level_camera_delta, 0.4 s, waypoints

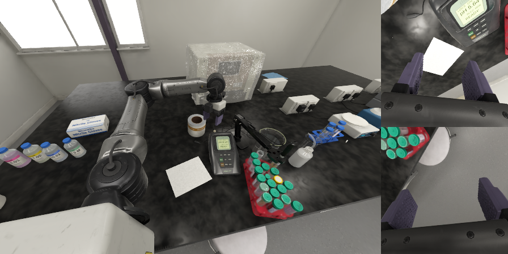R 451 308 10, -3 99 15, 85 11 -52, 94. L 107 406 472, 2 99 -14, 71 -11 -69, 60. Camera 644, 0 70 72, 100 0 0

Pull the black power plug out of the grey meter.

R500500500 L565522599480453514468
